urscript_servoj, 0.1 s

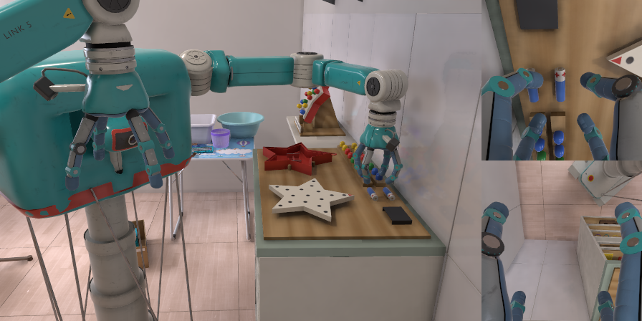R joints 87 46 -47 106 103 -113 -8, 394 -146 247, 0 0 -100, 1 100 0, 126, tips 0 -73 123, 72 0 123, 0 72 123, -72 0 123. L joints 61 73 -56 86 -91 90 -69, 492 444 70, -1 0 -100, -6 -100 0, 54, tips 0 34 123, 34 0 123, 0 -34 123, -34 0 123. Torso joints 485. Base. Camera 845 -390 436, -65 68 -36, 73 69 -2
servoj([1.5192, 0.8016, -0.8192, 1.8581, 1.7997, -1.9789, -0.1311]) # right
rq_move(0) # right
set_thumb([0.000, -0.073, 0.123]) # right
set_index([0.072, 0.000, 0.123]) # right
set_middle([0.000, 0.072, 0.123]) # right
set_ring([-0.072, 0.000, 0.123]) # right
servoj([1.0621, 1.2790, -0.9763, 1.4923, -1.5883, 1.5725, -1.2030]) # left
rq_move(145) # left
set_thumb([0.000, 0.034, 0.123]) # left
set_index([0.034, 0.000, 0.123]) # left
set_middle([0.000, -0.034, 0.123]) # left
set_ring([-0.034, 0.000, 0.123]) # left
set_torso([0.485])
set_base([0.000, 0.000, 0.0000])

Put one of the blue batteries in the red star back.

servoj([1.0566, 1.2768, -0.9781, 1.4871, -1.5915, 1.5659, -1.2077]) # left
rq_move(163) # left
set_thumb([0.000, 0.026, 0.123]) # left
set_index([0.029, 0.000, 0.123]) # left
set_middle([0.000, -0.029, 0.123]) # left
set_ring([-0.029, 0.000, 0.123]) # left
set_base([0.000, 0.000, 0.0005])
